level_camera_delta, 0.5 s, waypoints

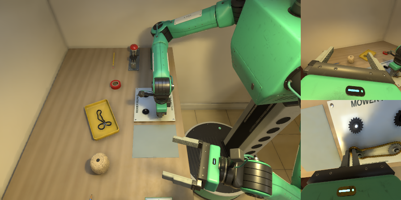R 46 775 533, 1 100 0, -2 0 100, 9. L 58 492 199, -95 7 30, 31 20 93, 110. Camera 803, 0 78 63, 100 1 0

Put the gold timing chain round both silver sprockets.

R493500503500499500501 L500500500500500500500
